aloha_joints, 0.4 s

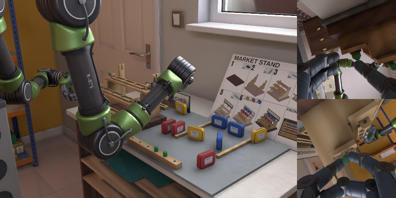R joints 11 3 117 40 -77 -126, 545 -111 1043, 16 92 -36, -86 31 40, 0, tips 0 -12 147, 12 10 147, -12 -22 98. L joints 37 16 75 90 -106 150, 473 284 957, -23 -91 -34, 85 -36 38, 24, tips 0 21 145, 12 -20 147, -12 -20 147. Torso joints 646. Base. Camera -421 -873 1419, 73 60 -33, 63 -78 -3
[0.651, 0.277, 1.312, 1.563, -1.845, 2.618, 0.19, 0.000, 0.021, 0.145, 0.012, -0.020, 0.147, -0.012, -0.020, 0.147, 0.199, 0.050, 2.037, 0.705, -1.340, -2.207, 0.00, 0.000, -0.012, 0.147, 0.012, 0.010, 0.147, -0.012, -0.022, 0.098, 0.646, 0.000, 0.000, 0.000]

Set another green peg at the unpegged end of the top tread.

[0.651, 0.278, 1.310, 1.563, -1.845, 2.618, 0.19, 0.000, 0.021, 0.145, 0.012, -0.020, 0.147, -0.012, -0.020, 0.147, 0.195, 0.047, 2.026, 0.716, -1.322, -2.206, 0.00, 0.000, 0.002, 0.141, 0.012, -0.009, 0.138, -0.012, -0.022, 0.097, 0.646, 0.000, 0.000, 0.000]
